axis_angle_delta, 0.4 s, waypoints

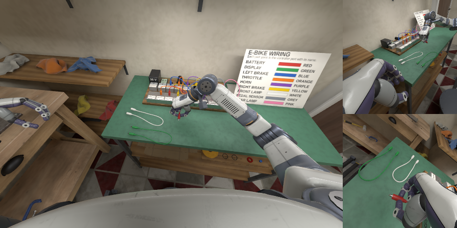R 482 -62 56, -8 1 -100, 18 98 -1, 0, tips 18 35 106, 19 57 108, 7 45 63, -10 42 56, -22 41 51. L 390 478 183, -25 -49 -84, -75 64 -15, 24, tips 15 -28 124, 21 -66 125, 4 -66 125, -12 -67 122, -27 -69 109. Base. Camera 125 -4 538, 61 -3 -79, -5 -100 0

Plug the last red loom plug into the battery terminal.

right position: 5.7 7.2 8.3; rotation: -0.24 -0.97 -0.10 22.4; gripper: 0.0; thumb: 0.2 1.7 -1.1; index: 0.4 -1.7 -1.2; middle: 0.0 0.1 0.0; ring: 0.0 0.2 -0.1; little: 0.0 0.1 0.0
left position: 0.0 0.0 0.0; gripper: 2.3; thumb: 0.0 0.0 0.0; index: 0.0 0.0 -0.1; middle: 0.0 0.1 0.0; ring: 0.0 0.0 0.0; little: 0.0 0.0 0.0
base: 0.0 0.0 0.0
